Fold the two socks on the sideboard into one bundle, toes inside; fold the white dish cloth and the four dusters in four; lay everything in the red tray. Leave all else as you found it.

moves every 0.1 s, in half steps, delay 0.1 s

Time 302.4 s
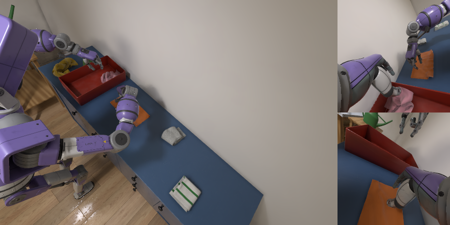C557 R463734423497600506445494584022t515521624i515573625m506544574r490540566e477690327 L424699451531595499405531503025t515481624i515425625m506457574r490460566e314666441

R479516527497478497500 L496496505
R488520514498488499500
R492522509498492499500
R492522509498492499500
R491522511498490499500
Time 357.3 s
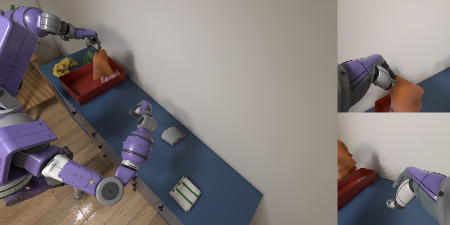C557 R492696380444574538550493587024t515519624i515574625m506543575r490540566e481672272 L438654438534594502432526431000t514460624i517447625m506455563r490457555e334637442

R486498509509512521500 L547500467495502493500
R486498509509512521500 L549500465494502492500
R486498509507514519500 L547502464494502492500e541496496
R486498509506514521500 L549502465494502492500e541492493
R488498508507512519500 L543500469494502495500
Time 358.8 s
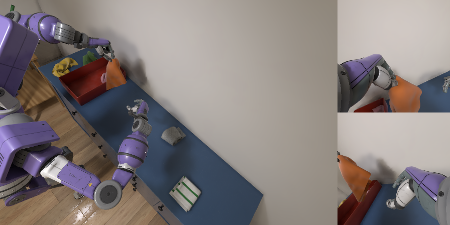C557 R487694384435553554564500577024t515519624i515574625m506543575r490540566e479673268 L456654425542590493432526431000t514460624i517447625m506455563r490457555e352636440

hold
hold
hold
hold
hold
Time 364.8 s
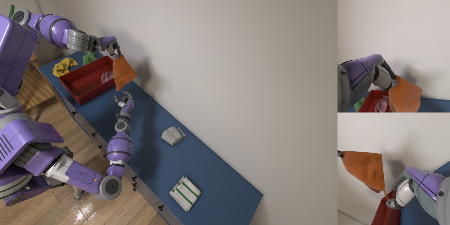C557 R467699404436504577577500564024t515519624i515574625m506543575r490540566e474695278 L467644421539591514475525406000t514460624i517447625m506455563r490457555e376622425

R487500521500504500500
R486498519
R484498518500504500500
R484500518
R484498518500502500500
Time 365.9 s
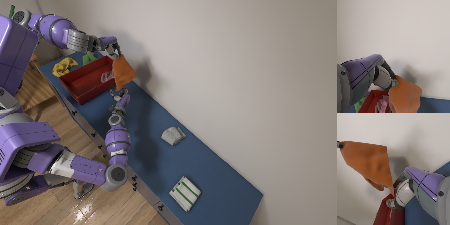C557 R461699412439504579580500561024t515519624i515574625m506543575r490540566e479691286 L467644421539591514475525406000t514460624i517447625m506455563r490457555e376622425

R499496502
Rt500505500
Rt500504500i500496500
Rt500503500
Rt500503500i500496500
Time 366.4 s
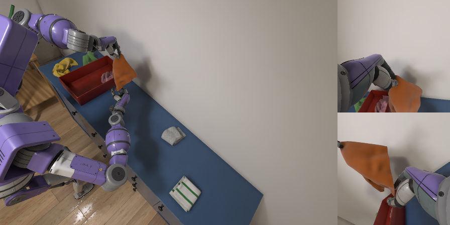C557 R461698412439504579580500561015t515525624i516569625m506543575r490540566e479691286 L467644421539591514475525406000t514460624i517447625m506455563r490457555e376622425

Rt500503500i500496500
Rt500504500
Ri500496500
Rt500504500i500496500
Rt500504500i500496500
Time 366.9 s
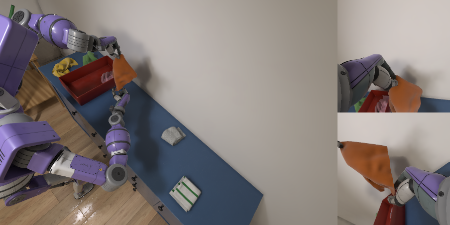C557 R461698412439504579580500561008t516530624i516564625m506543575r490540566e479691286 L467644421539591514475525406000t514460624i517447625m506455563r490457555e376622425

Ri500496500
Rt499504500i500496500
Rt499504500i500496500
Ri500496500
Rt500504500i500496500
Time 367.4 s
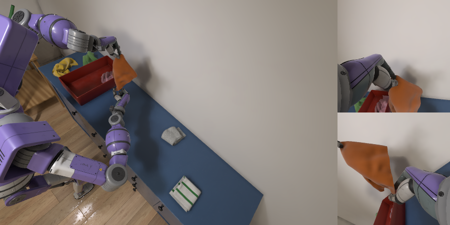C557 R461698412439504579580500561000t515536624i516558625m506543575r490540566e479691286 L467644421539591514475525406000t514460624i517447625m506455563r490457555e376622425

Rt500504500i500495500
Rt500504500i500495500
Rt500504500i501495499
Rt500506500i501494498
Rt500507499i501493498
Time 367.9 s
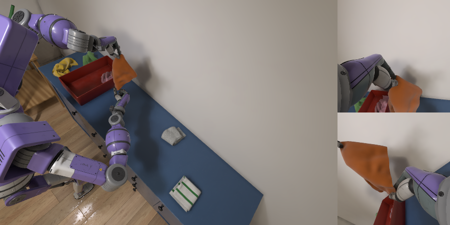C557 R461698412439504579580500561000t515539625i516553626m506543575r490540566e479691286 L467644421539591514475525406000t514460624i517447625m506455563r490457555e376622425

Rt500506499i500496499
Rt501509496i501491497m500500499
Rt502518494i503484494m500500497r500500497
Rt503524490i504477490
Rm500500497r500500497
Rm500500497r500500497
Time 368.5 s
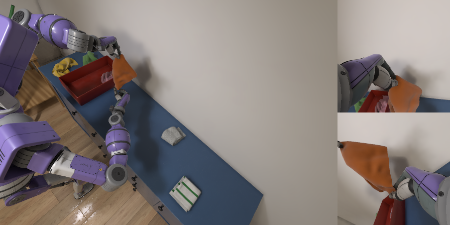C557 R461698412439504579580500561000t515540625i517552626m506543572r490540564e479691286 L467644421539591514475525406000t514460624i517447625m506455563r490457555e376622425

Rm500500497
Rm500500497r500500497
Rm500500497r500501497
Rm500500497
Rm500500497r500501498
Rm500500497r500501498
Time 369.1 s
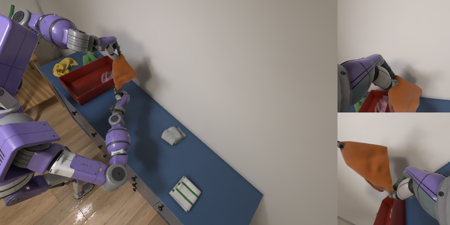C557 R461698412439504579580500561000t515541625i518552626m506544566r490541558e479691286 L467644421539591514475525406000t514460624i517447625m506455563r490457555e376622425

hold
Rm500501498r500501499
Rr500501499
Rm500501499
hold
R503496497 L499500502
R512486489497494497500 L495502506500504500500
R522476484494490495500 L490502512500508500500
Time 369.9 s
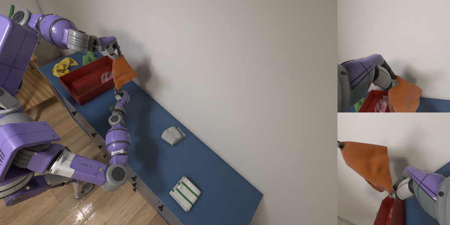C557 R461698411439504579579500561000t515541625i518552626m506545563r490543556e480689285 L467644421539591514475525407000t514460624i517447625m506455563r490457555e375622425

R524472481494488495500 L487502512500510500500
R524472481492488493500 L487504512500510500500
R524472481492488493500 L488504514500510500500
R527472481492488493500 L488502514500510500500
R524474481492488493500 L488502514500508500500
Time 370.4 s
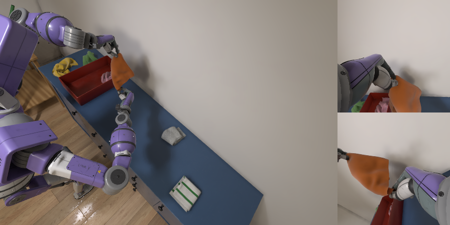C557 R467691407432512572573500569000t514541625i518552626m506545563r490543556e482680282 L464644424540591511467526409000t514460624i517447625m506455563r490457555e370624429

R523470483494490492500e502478489 L488504511500508500500
R523468486495492490500e504474490 L489506509498510499500
R519466487494494489500e505464494 L491508508497510497500
R518462489493496486500 L491510508496510499500
R516464490493496486500 L492508506496510499500
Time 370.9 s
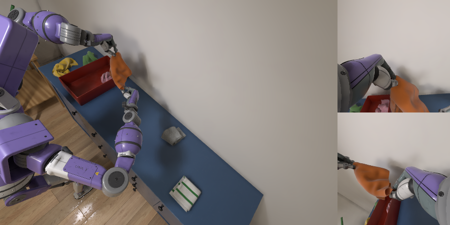C557 R473683402427522565567499575000t514541625i518552626m506545563r490543556e483671279 L461646427542591507460525412000t514460624i517447625m506455563r490457555e364627433

R518464489493496486500 L492510506495510496500
R518464489493496486500 L492510506495510496500
R518464489495496488500 L491510508496510499500
R518462489495496488500 L491510508496510499500
R518464489495496488500 L492510506497510497500
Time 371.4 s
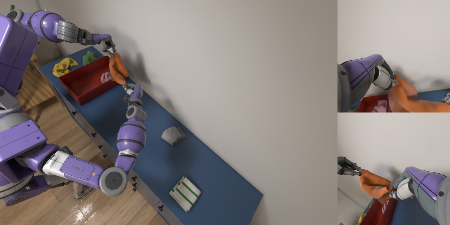C557 R478673399429536561563494577000t514541625i518552626m506545563r490543556e484663277 L458649429544590498451522416000t514460624i517447625m506455563r490457555e357632438

R518462489493496486500 L492508506495512496500
R518464489493496486500 L491510508496510499500e477510509
R514462491493496486500 L492510506496510499500e478508507
R512460492493498486500 L495508503495510496500
R512458495495500485500 L493510505495510496500
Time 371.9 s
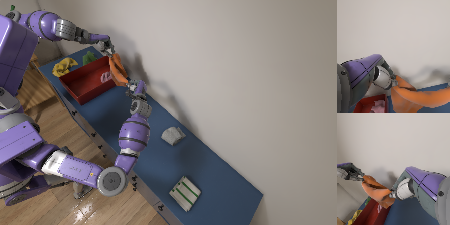C557 R482664396432547556560492580000t514541625i517552626m506545563r490543556e484659278 L456651430545589492444521419000t514460624i517447625m506455563r490457555e352635440

R510456498495500485500 L495510503496510499500
R508456497495500485500 L496510505496510499500
R510456495495500485500 L496508505495510496500
R510458495495500485500 L495508503495510496500
R508456497495500485500e502474510 L495510503496510499500
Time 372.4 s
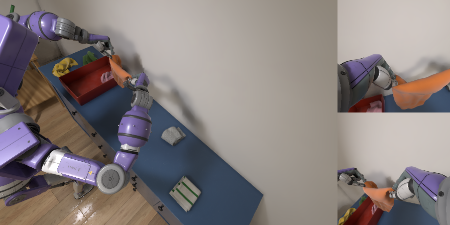C557 R486652394440560553558487580000t514541625i517552626m506545563r490543556e485653281 L455654431547587483437519425000t514460624i517447625m506455563r490457555e347640442

R508456497495500485500e498472511 L496510502496510499500
R511458496495500485500 L495510503494510498500
R508464497496500486500 L495510503496510499500
R504476498 L497502503498506499500
hold
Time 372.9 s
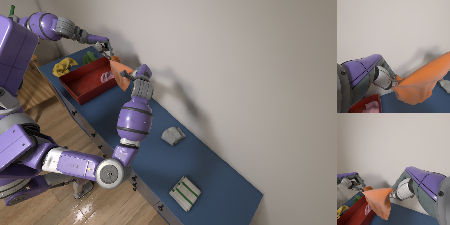C557 R488642393448569551556483581000t514542625i517552626m506545563r490543556e485648283 L454656431546585476431517430000t514460624i517447625m506455563r490457555e344643443

hold
hold
hold
hold
hold
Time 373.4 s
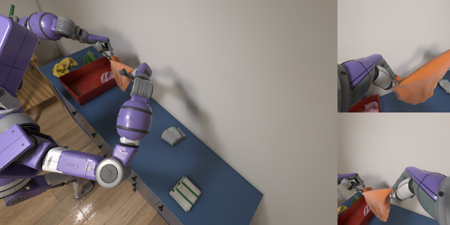C557 R488641393449570551556482581000t514542625i517552626m506545563r490543556e485647284 L454656431546585475430517430000t514460624i517447625m506455563r490457555e344643443

hold
hold
hold
hold
hold
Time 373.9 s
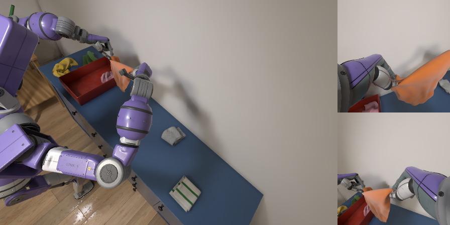C557 R488641393449570551556482581000t514542625i517552626m506545563r490543556e485647284 L454656431546585475431517430000t514460624i517447625m506455563r490457555e344643443

hold
hold
hold
hold
hold
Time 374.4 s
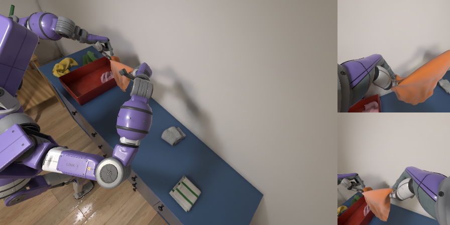C557 R488641393449570551556482581000t514542625i517552626m506545563r490543556e485647284 L454656431546585475430517430000t514460624i517447625m506455563r490457555e344643443

hold
R497494503498502496500 L505520494495500496500
R492486506497504492500 L510540488490502494500
R489482509496504489500 L510550488487504491500
R491482508496506489500 L510548488487502491500
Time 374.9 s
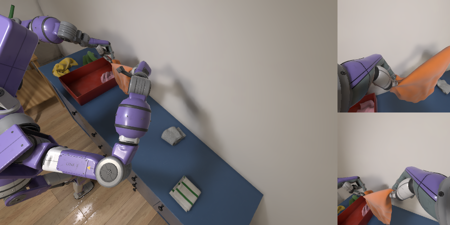C557 R487640394453572550557482580000t514542625i517552626m506545563r490543556e485646285 L455661429548582471430516430000t514460624i517447625m506455563r490457555e344646444

R491484508496506489500 L512548486487502491500e497530503
R491484508496506489500 L513546485487502491500e495530503
R491486508494506489500 L516542482485502490500e504532501
R489490509494506489500 L520538477484502491500e510534501
R489490509496506489500 L524532473484502491500e517532499
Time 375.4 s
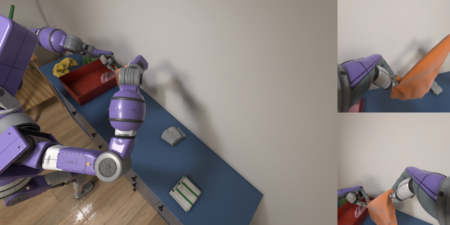C557 R485636396463579549559479578000t514542625i517552626m506545563r490543556e485641287 L459673425555573459430513429000t514460624i517447625m506455563r490457555e343655445

R489492506495508488500 L526534473484502491500e514534499
R489490506495508488500 L526532473484502488500e515536497
R491492508495506490500 L521530476485502490500
R495494506497504495500 L513520485
R499496502500502497500 L504508495497500497500
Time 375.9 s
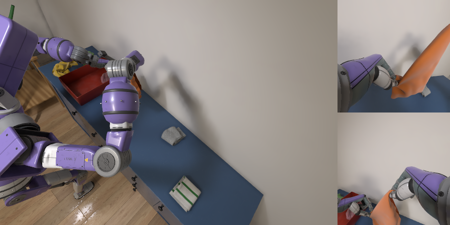C557 R483634398474584548562476575000t514542625i517552626m506545563r490543556e484637291 L466681417559562448430509429000t514459624i517447625m506455563r490457556e347665444

L500502500
hold
hold
R500500500
hold
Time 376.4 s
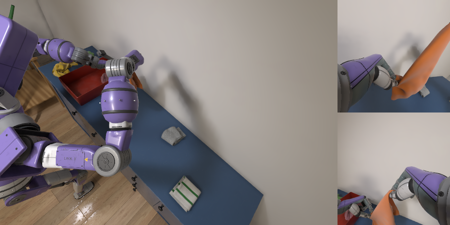C557 R483634398475584548562476575000t514542625i517552626m506545563r490543556e484637291 L466681417560561448430509429000t514460624i517447625m506455563r490457555e348666444

Lt503485494i503515493m500500501r500501501
Lt502501498i500500498m500500504r500502505
Lt501516500i498484500m500501509r500502508
Lt500521501i496480500m500499508r500500507
Lt499522501i497480501m500500503r500501506
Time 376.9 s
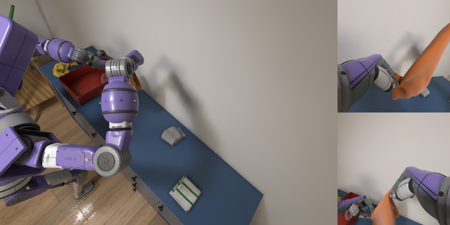C557 R483634398475584548562476575000t514542625i517552626m506545563r490543556e484637291 L466681417560561448430509429004t516467623i516439625m506456569r490459562e348666444

Lt500511500i499491500m500500502
Lt500503500
hold
Lm500501502
Lt500499500
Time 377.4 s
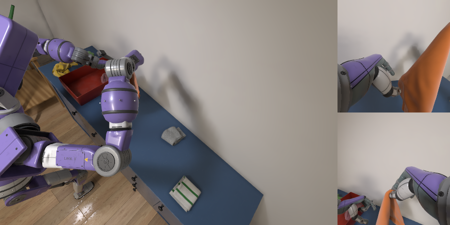C557 R483634398475584548562476575000t514542625i517552626m506545563r490543556e484637291 L466681417560561448430509429026t515481624i515425625m506456573r490460566e348666444

hold
hold
hold
L486504509495502496500
L473508519490504494500
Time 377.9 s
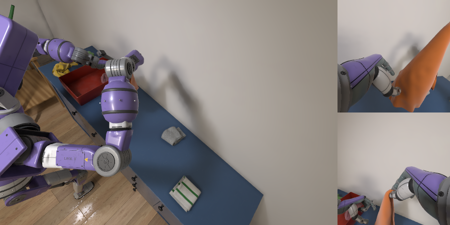C557 R483634398475584548562476575000t514542625i517552626m506545563r490543556e484637291 L466681417560561448430509429025t515481624i515425625m507457574r490460566e348666444

L465510525485504493500
L466510524487504491500
L468510522487504491500
L469510521487506491500
L469514521485506493500
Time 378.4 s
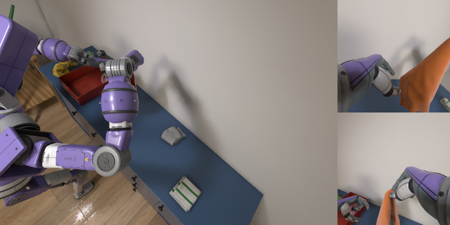C557 R483634398475584548562476575000t514542625i517552626m506545563r490543556e484637291 L457683423562549439428506431025t515481624i515425625m507457574r490460566e336669444

L473518519485504493500
L473518519485504493500
L474516517485506495500
L474518517484506494500
L476516516487504494500
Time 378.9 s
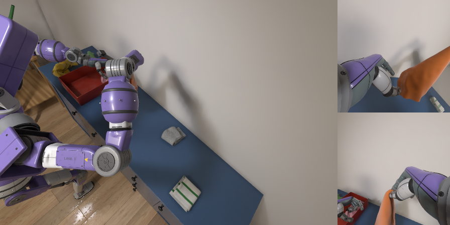C557 R483634398475584548562476575000t514542625i517552626m506545563r490543556e484637291 L449687428562536430425501434025t515481624i515425625m507457574r490460566e327671443

L484510510491502495500
L495502503497502497500
hold
hold
hold
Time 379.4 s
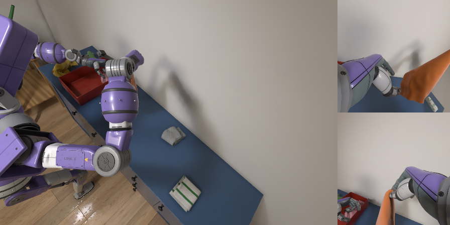C557 R483634398475584548562476575000t514542625i517552626m506545563r490543556e484637291 L447689430561531427424500436025t515481624i515425625m507457574r490460566e324678441

hold
hold
hold
hold
hold
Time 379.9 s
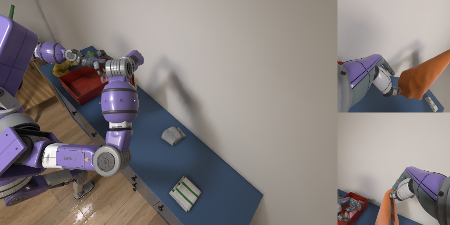C557 R483634398475584548562476575000t514542625i517552626m506545563r490543556e484637291 L447689430561531427424500436025t515481624i515425625m507457574r490460566e324678441

hold
hold
hold
hold
hold
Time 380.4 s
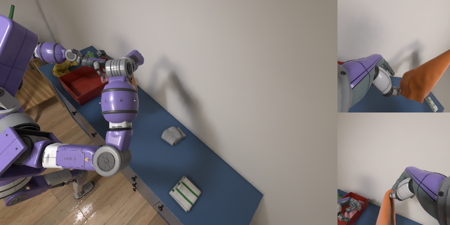C557 R483634398475584548562476575000t514542625i517552626m506545563r490543556e484637291 L447689430561531427424500436025t515481624i515425625m507457574r490460566e324678441

hold
hold
hold
hold
hold
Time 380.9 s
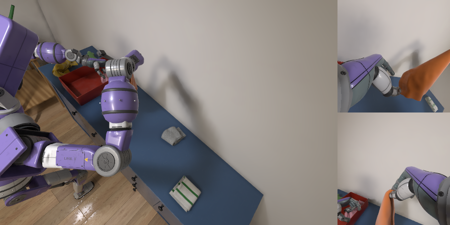C557 R483634398475584548562476575000t514542625i517552626m506545563r490543556e484637291 L447689430561531427424500436025t515481624i515425625m507457574r490460566e324678441

hold
hold
hold
hold
hold
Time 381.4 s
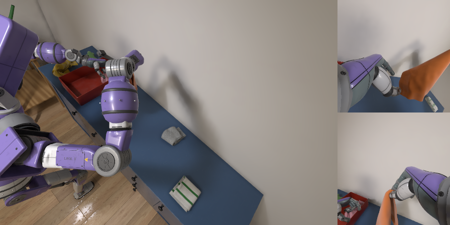C557 R483634398475584548562476575000t514542625i517552626m506545563r490543556e484637291 L447689430561531427424500436025t515481624i515425625m507457574r490460566e324678441

hold
hold
hold
hold
hold
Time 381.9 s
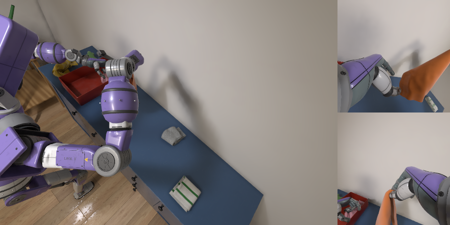C557 R483634398475584548562476575000t514542625i517552626m506545563r490543556e484637291 L447689430561531427424500436025t515481624i515425625m507457574r490460566e324678441

hold
hold
hold
hold
hold
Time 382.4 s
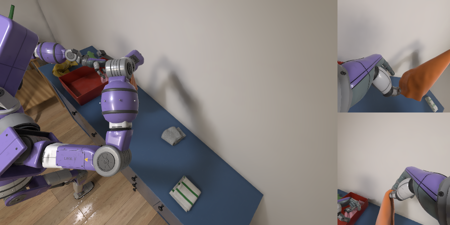C557 R483634398475584548562476575000t514542625i517552626m506545563r490543556e484637291 L447689430561531427424500436025t515481624i515425625m507457574r490460566e324678441

hold
hold
hold
hold
hold
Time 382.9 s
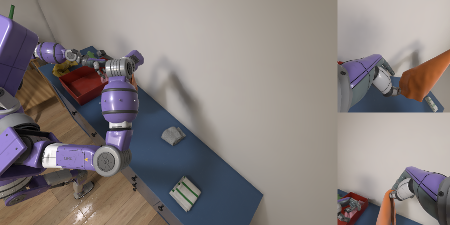C557 R483634398475584548562476575000t514542625i517552626m506545563r490543556e484637291 L447689430561531427424500436025t515481624i515425625m507457574r490460566e324678441

hold
hold
hold
hold
hold
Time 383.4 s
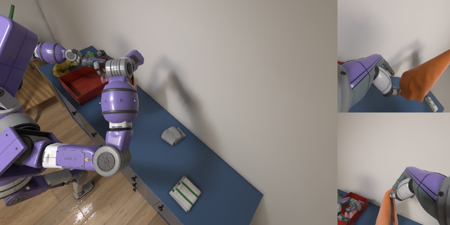C557 R483634398475584548562476575000t514542625i517552626m506545563r490543556e484637291 L447689430561531427424500436025t515481624i515425625m507457574r490460566e324678441

hold
hold
hold
hold
hold
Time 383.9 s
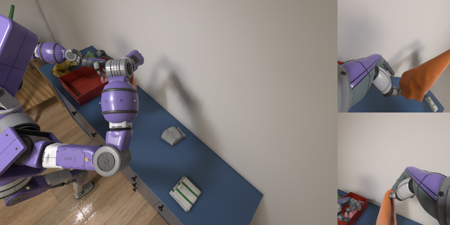C557 R483634398475584548562476575000t514542625i517552626m506545563r490543556e484637291 L447689430561531427424500436025t515481624i515425625m507457574r490460566e324678441

hold
hold
hold
hold
hold
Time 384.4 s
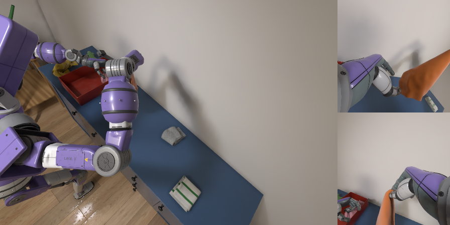C557 R483634398475584548562476575000t514542625i517552626m506545563r490543556e484637291 L447689430561531427424500436025t515481624i515425625m507457574r490460566e324678441

Le500510497
Le501524493
Le502530491
R500500500500502500500 L500502497502498501500e501526493
R502500501500508503500 L499502492502492504500e496504499
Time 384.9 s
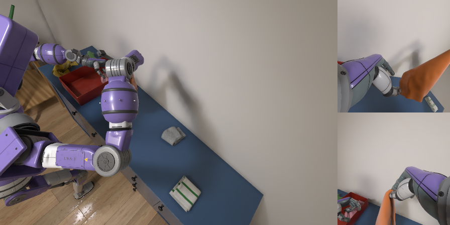C557 R483634398475584548562476574000t514542625i517552626m506545563r490543556e484637291 L447689430561531427424500435025t515481624i515425625m507457574r490460566e324682440

R502498501503514505500 L500498484502488504500
R502500501505516504500 L500496479505486504500
R503500503505518504500 L498496477505484504500
R503500503503518505500 L501496477503484503500e498502499
R502500501502516504500 L501496480503484503500
